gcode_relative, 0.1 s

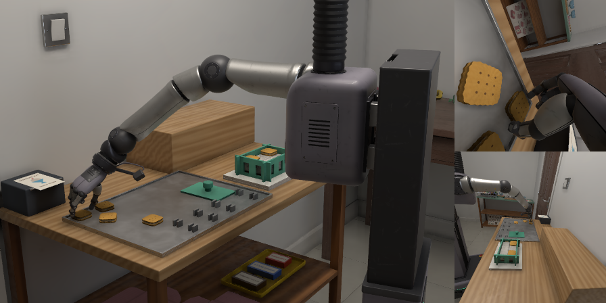R 661 -6 827, 36 -10 -93, 28 96 0, 30, tips 13 10 104, 12 69 105, 6 36 62, -8 34 55. Base. Camera -209 1184 1421, 36 -89 -30, -93 -37 -1

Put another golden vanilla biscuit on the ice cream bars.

G91 G1 X0.0 Y0.0 Z0.0 A0.0 B0.0 C0.0 S30.3
